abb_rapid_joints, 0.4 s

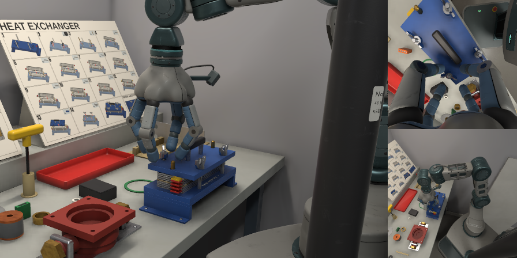R joints 55 -108 13 97 0 70 -77, 384 161 111, 0 0 -100, -64 77 0, 53, tips 0 -36 158, 36 0 158, 0 36 158, -36 0 158. Torso joints 526. Base. Camera -356 491 369, 85 -45 -26, -46 -89 5
MoveAbsJ [55.4,-107.7,12.9,96.8,0.0,70.1,-77.4], vmax, fine, tool0;
g_MoveTo 53.0;
Set_thumb [0.0,-36.0,157.9];
Set_index [35.6,0.0,157.7];
Set_middle [0.0,36.0,157.6];
Set_ring [-35.7,0.0,157.6];
Set_torso [526.3];
Set_base [0.0,0.0,0.0];

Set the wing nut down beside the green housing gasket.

MoveAbsJ [55.8,-107.4,13.2,96.9,0.2,69.7,-72.9], vmax, fine, tool0;
g_MoveTo 35.0;
Set_thumb [0.0,-24.0,157.9];
Set_index [23.6,0.0,157.7];
Set_middle [0.0,25.0,157.6];
Set_ring [-24.7,0.0,157.6];
Set_base [0.1,0.0,0.0];
